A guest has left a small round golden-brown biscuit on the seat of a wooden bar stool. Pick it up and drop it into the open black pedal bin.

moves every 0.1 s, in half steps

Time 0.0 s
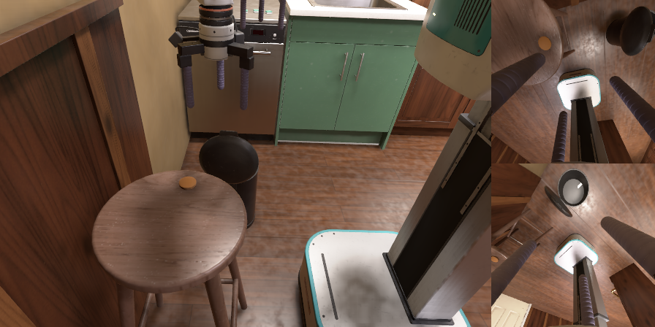C538 R516561503500600500502500600116e552434436 L488578406500600500502500600116e536449349

R503498498500500500497 L503498498
R497504482500494503500 L511496492
R484512459499484506493 L521492481
R474520432500476507500 L531488471
R465528411499468508495e509496486 L537486467
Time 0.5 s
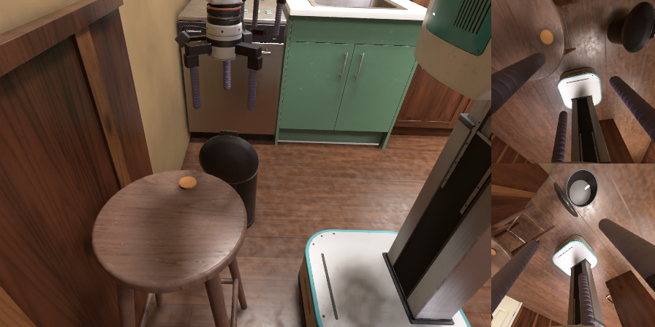C538 R511565492496600499488500599104e553434433 L493577402500600500502500600116e538446347

R461532399497464510500e512490503 L542486463
R459532400498464511495e508492504 L547486462
R461532402497464512500 L550484460
R459532400496464511495 L552482456
R459532400496462511500e488508504 L553482454
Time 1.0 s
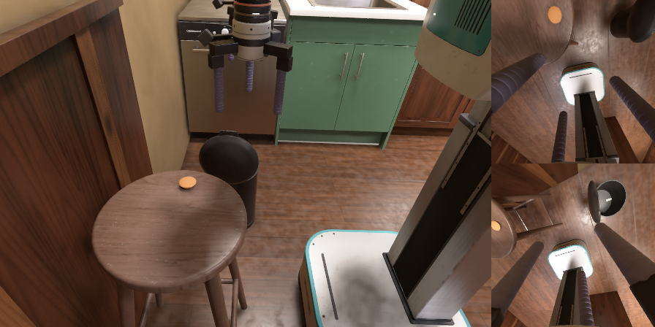C538 R500575465488599494454500589094e555433431 L506573391500600500502500600116e546436341

R461534399497462512496e484510512 L556482455
R462534401497464512500e480514513 L558482454
R461534402497464510495e475518514 L558482454
R459532400497464510500e469524516 L555482453
R461534399497464512495e467528513 L553482454
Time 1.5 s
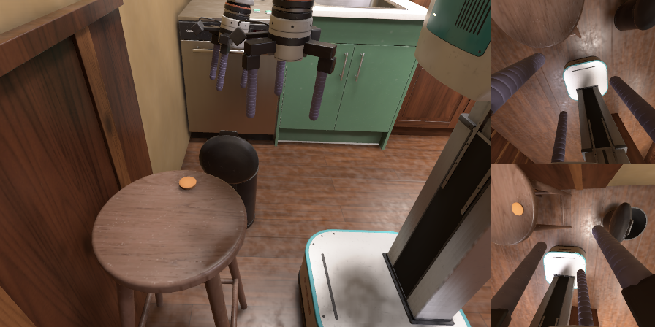C538 R489585437482598487426496568080e550437433 L521568378500600500502500600116e557427332

R461536402497462512500e463534511 L553484457
R462536403496462511495 L551484458
R462538403496464511500 L547484462
R462540403497464512497 L542486466
R463542405497464512500e458556497 L538488471e523490470
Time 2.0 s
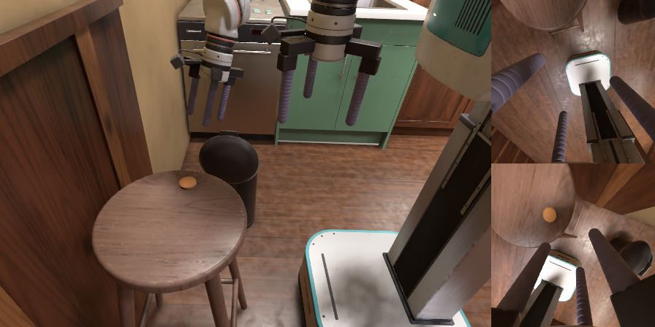C538 R478596410479595477408489538072e540448432 L534564368500600500502500600116e568420324

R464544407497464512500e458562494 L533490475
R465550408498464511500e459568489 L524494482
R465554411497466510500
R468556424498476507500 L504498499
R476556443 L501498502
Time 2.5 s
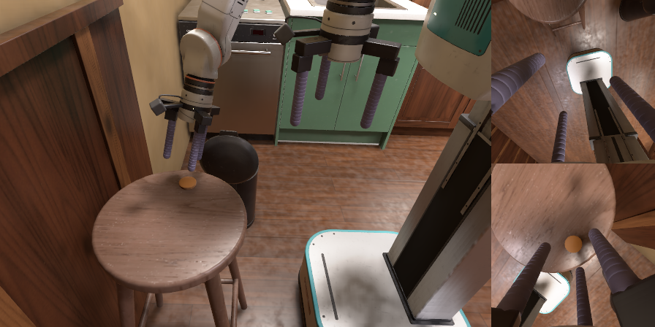C538 R468611386479593470402482512072e531466426 L537563364500600500502500600116e572419320

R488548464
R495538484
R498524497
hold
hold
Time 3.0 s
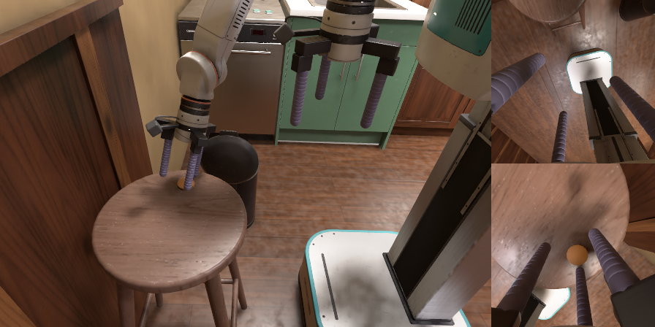C538 R467618382479593470402482512072e528475422 L537563364500600500502500600116e572419320

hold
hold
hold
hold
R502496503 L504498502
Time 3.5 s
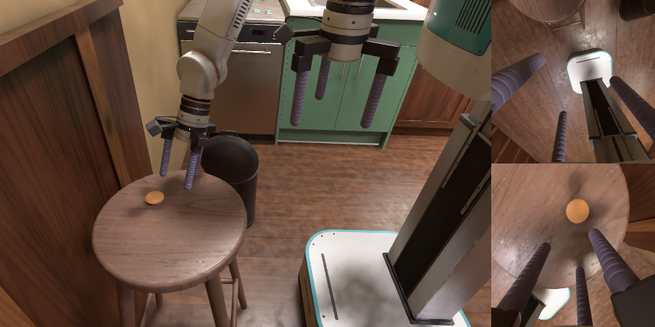C538 R467618382479593470402482512072e528475422 L537563364500600500502500600116e572419320

hold
hold
R500496500498500501500
R485490486495498504500 L501498502
R467482473494498505500
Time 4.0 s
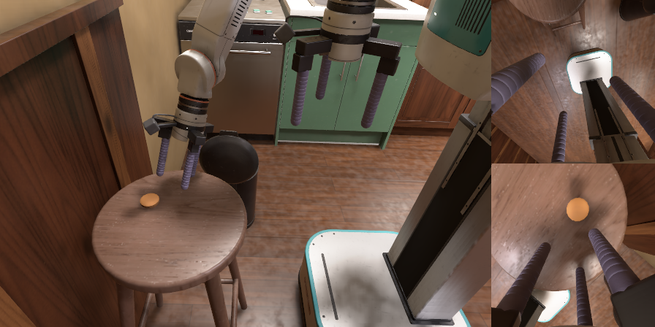C538 R464616380477592468403480512072e528475423 L538563364500600500502500600116e572419320

R449478456490498507500e495524496
R439480446487496510500e490536500 L503498500
R441490452489496508500e487546500
R451502459490498507500e487550500
R472514476494498505500
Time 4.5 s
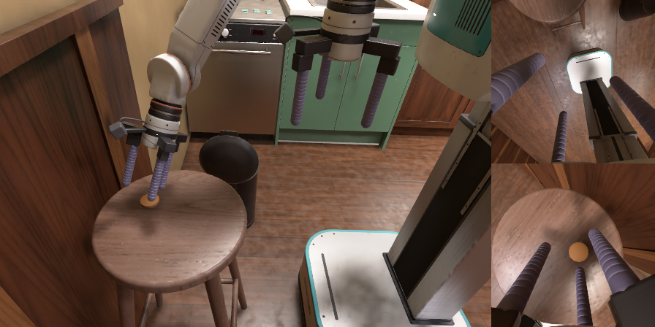C538 R449615368473587459404475511072e526484422 L537563364500600500502500600116e573419320

R489518488
R498512497
hold
hold
R500510503498502501500
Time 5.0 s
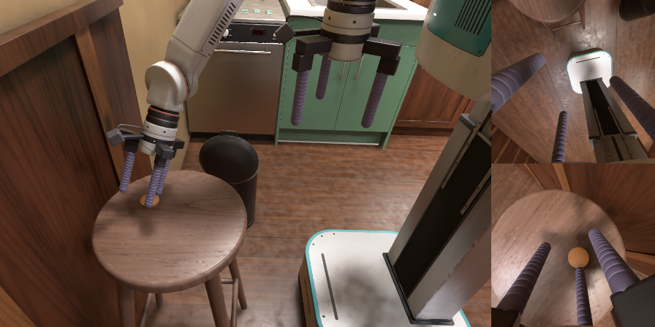C538 R448617367473587458404475511072e525488422 L538563364500600500502500600116e573419320

R498522504498502501495
R500522503
R500512503
R501504502
hold
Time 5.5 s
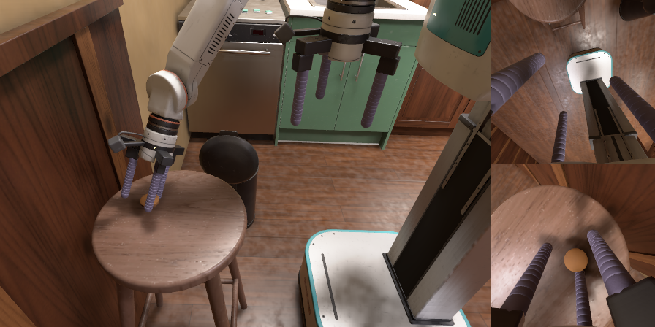C538 R448622367472586458404475512067e524492422 L538563364500600500502500600116e573419320

R503500500500500500480
hold
hold
hold
R504494502
R504480502
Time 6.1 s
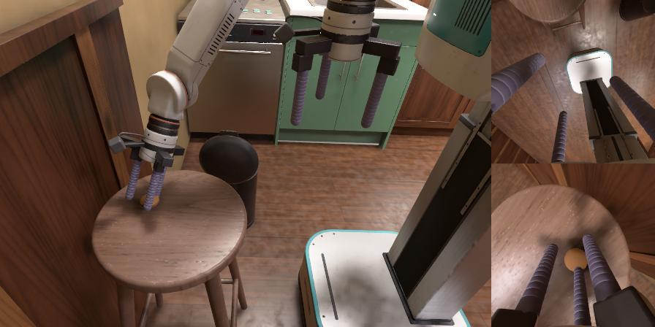C538 R448622367472586458404475512049e524492422 L538563364500600500502500600116e573419320

R502462503
R504444509
R505438514
R504460512
R504486505
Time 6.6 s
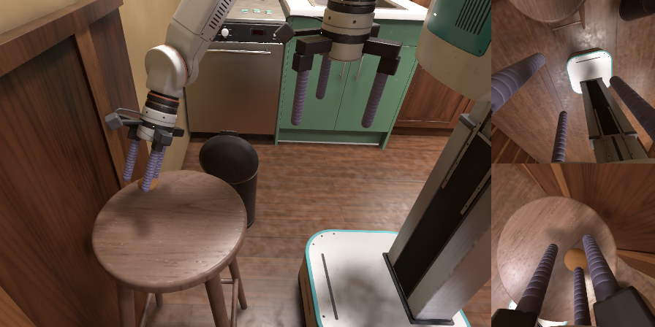C538 R449610369472586458404474512049e526481423 L538563364500600500502500600116e573419320

hold
hold
R506500531500500497500e493500523
R510502563502500496500e489494541
R512504592502500493500e491490547
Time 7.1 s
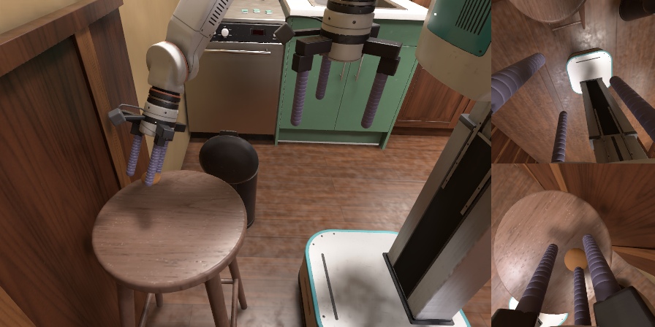C538 R449610375473587459404476511049e525480427 L538563364500600500502500600116e572419320

R517506605503502490500e490490550
R518508612506502491500e491490554
R520512613506500491500
R522516611506500491500
R522518611507502492500e495504534
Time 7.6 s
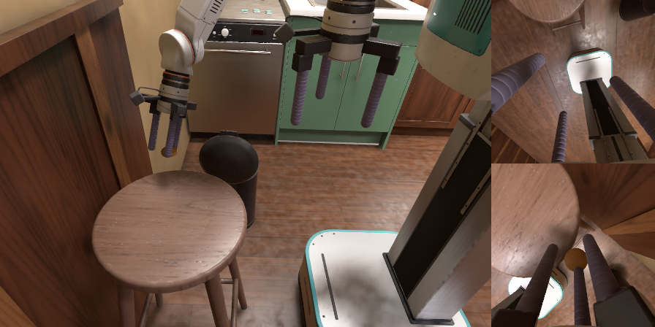C538 R454614405481591463402484512049e523476443 L538563365500600500502500600116e572419320

R522520609505502494500e497506532
R525522606505502494500e495510539
R525522609505502494500
R528526609505504494500e496514528
R528528607505504494500e495520524
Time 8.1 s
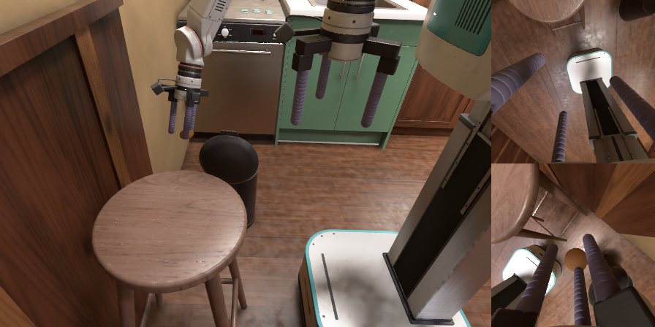C538 R460620436485593467402489514049e522477454 L538563365500600500502500600116e572419320

R529528604508502494500e495524536
R529528604506502495500e497524545
R531532604506502495500e498528544
R531534604508504497500e499530541
R533534603508504497500e497534525
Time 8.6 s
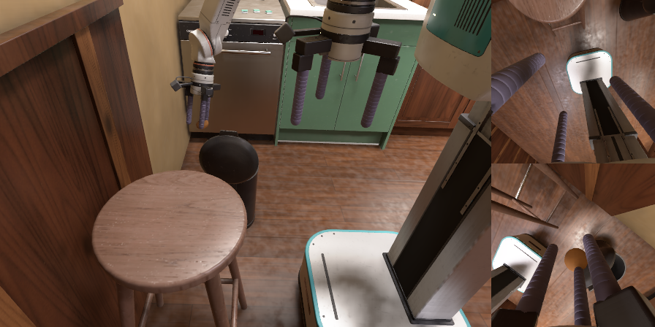C538 R468630465489596473401493516049e522483466 L538563365500600500502500600116e573419320

R533534600508504497500
R534534597508504497500
R537536598506504498500
R538536599506502498500e507542552
R538536599506502498500e510544553
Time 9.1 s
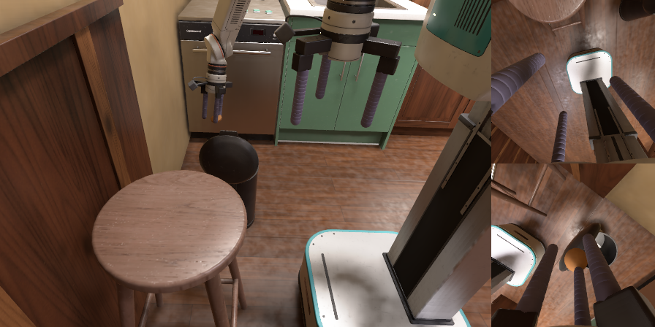C538 R477640492491597479402495518049e523492478 L538563365500600500502500600116e573419320

R538538599507504500500e511546547
R538540597507504500500e513548543
R539538594507504500500e517546545
R536532581507504500500e516544541
R531524564507504500500
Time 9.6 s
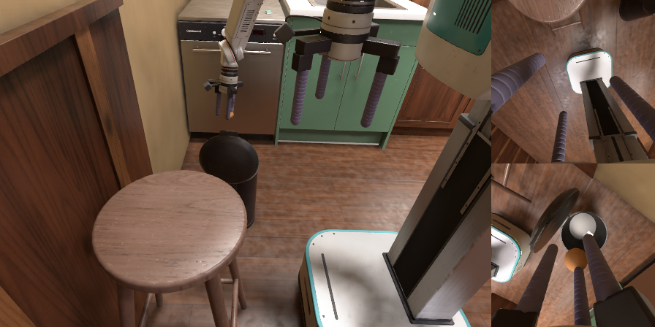C538 R487651519492598485402495521049e527504491 L538563365500600500502500600116e572419320

R521516544
R513510528
R506502511
hold
hold
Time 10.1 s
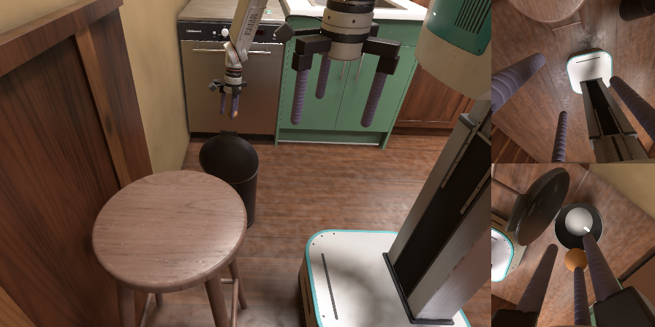C538 R490654526492599487403495522049e529507494 L538563365500600500502500600116e572419320

hold
hold
R502496496
R501496494
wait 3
R502498499 L502500499
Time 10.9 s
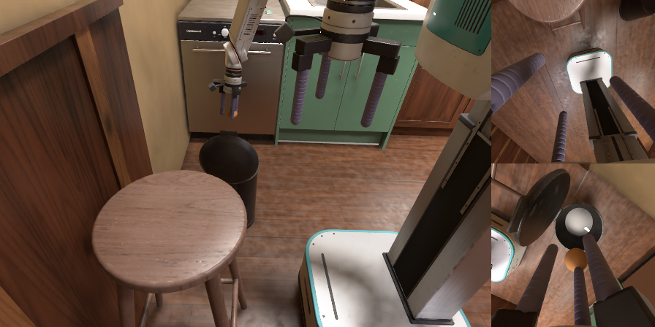C538 R490654525492599487403495522049e528507494 L538563365500600500502500600116e572419320

R502504499e500510500 L502506499e496510501
R502514499e500520500 L502516499e496520498
R502526499e499532498 L503526498e498532497
R502534499e498540497 L503536498e496540498
R502544499e498550497 L502546499e492544503
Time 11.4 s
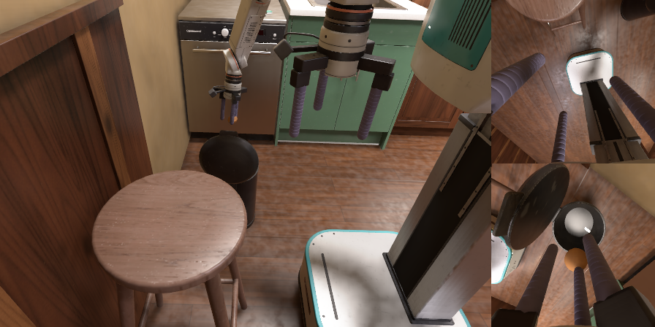C538 R490662525492599487403495522049e529513494 L538571365500600500502500600116e572425320

R502550499e500558497 L500552497e487546510
R502546499e500552497 L500546497e489544506
R502538499e499544498 L502540499e496542501
R502538499e499546498 L503540498e496544501
R502536499e499544498 L503538498e497542500
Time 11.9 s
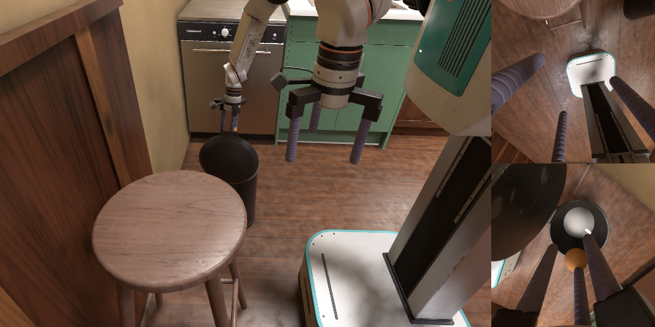C538 R490675525492599487403495522049e529526494 L538584365500600500502500600116e571437321

R502536499e499544498 L502538499e494542499
R502534499e498542497 L502538499e496542498
R502538499e498544497 L502540499e496544498
R500538500e499546498 L502540499e497544500
R502542499e499548498 L502542499e494544502
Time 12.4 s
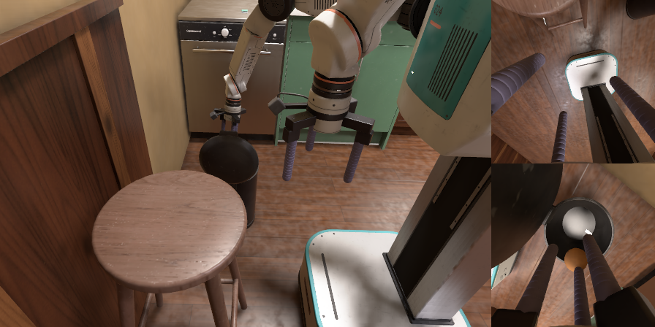C538 R490686525492599487403495522049e529538494 L538595365500600500502500600116e571448321

R502540499e499548498 L503542498e494544502
R502538499e499544498 L503540498e496542498
R500536500e499544498 L500538497e496542498
R502536499e498544497 L502538499e496542498
R502536499e498544497 L502538499e497542500
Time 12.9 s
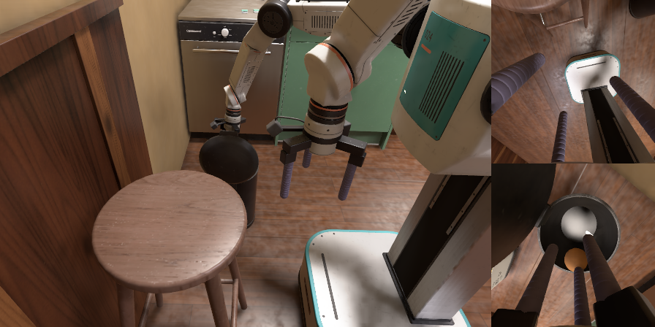C538 R490697525492599487403495522049e529549494 L538606365500600500502500600116e571460321

R502538499e499544498 L502540499e496544501
R502534499e499540498 L502536499e499542496
R502526499e499532498 L502528499e506540488
R500514500 L503516498e503528490
R502504499 L503506498
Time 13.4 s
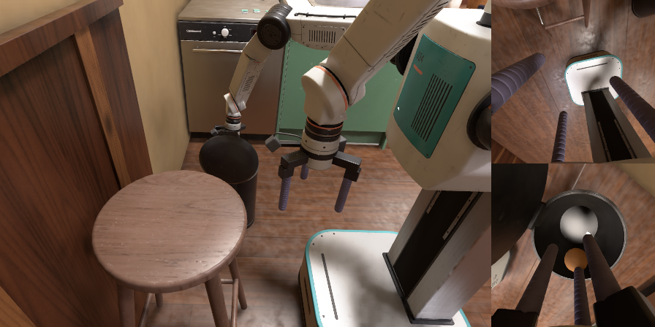C538 R490705525492599487403495522049e529558494 L538614365500600500502500600116e573470320

hold
hold
hold
hold
R502498499501500502527
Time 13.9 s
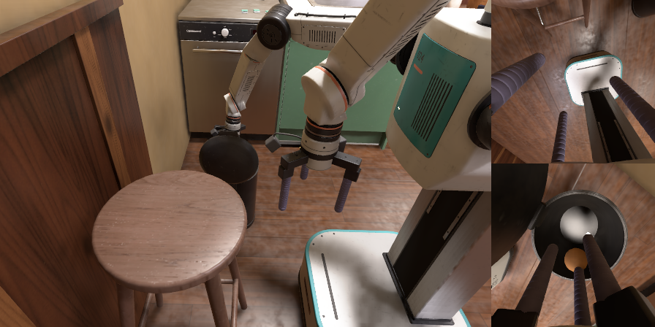C538 R490705525492599487403495522049e529558494 L538614365500600500502500600116e572470320

hold
hold
hold
R500492500500500500513
R503468500e491482484
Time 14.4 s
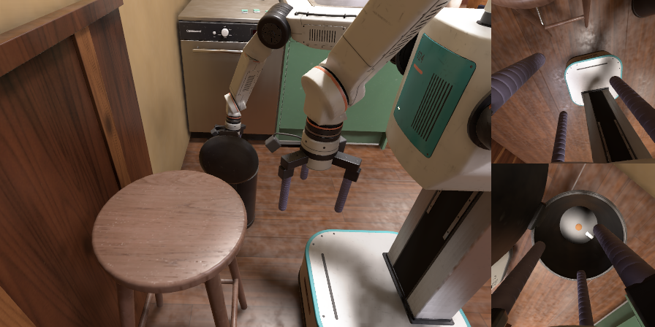C538 R490704525491599487403494522089e529557494 L538614365500600500502500600116e572470320

R504440502500500500518e490456480
R504416505e495432484
R505408504500500500511e499426486
R505420504e503438490
R504444502e504458492
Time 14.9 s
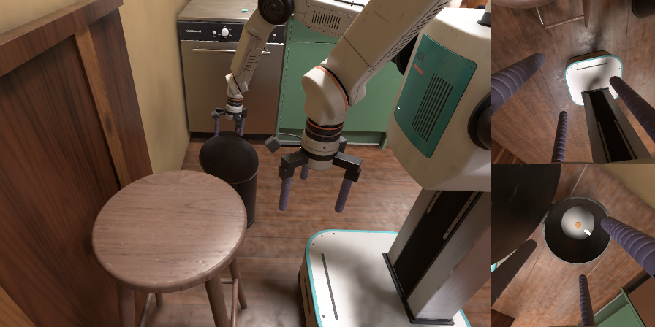C538 R491683527491599487403494522116e528539491 L538614365500600500502500600116e572470320

R503472500e500484493
R502490499e498498494
Re498506497
hold
hold
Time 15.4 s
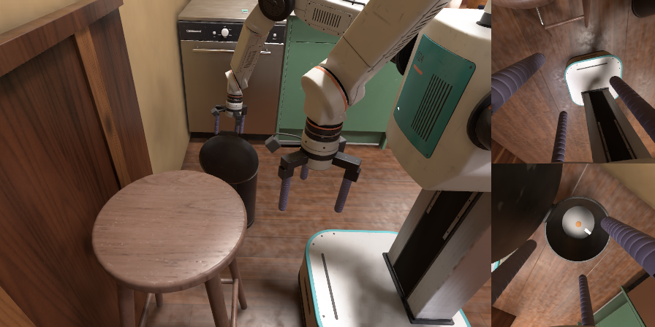C538 R491681527491599487403494522116e529536490 L538614365500600500502500600116e572470320

hold
hold
hold
hold
hold
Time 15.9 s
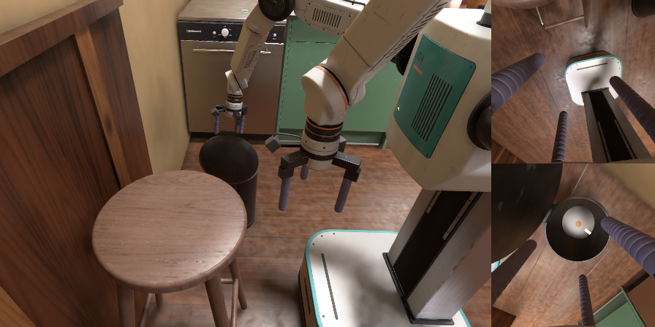C538 R491681527491599487403494522116e529536490 L538614365500600500502500600116e572470320

hold
hold
hold
hold
hold
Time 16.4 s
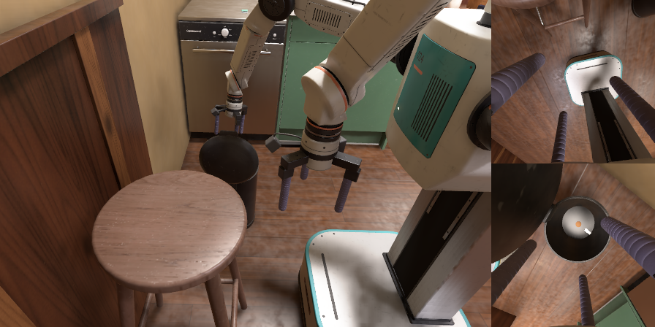C538 R491681527491599487403494522116e529536490 L538614365500600500502500600116e572470320

done
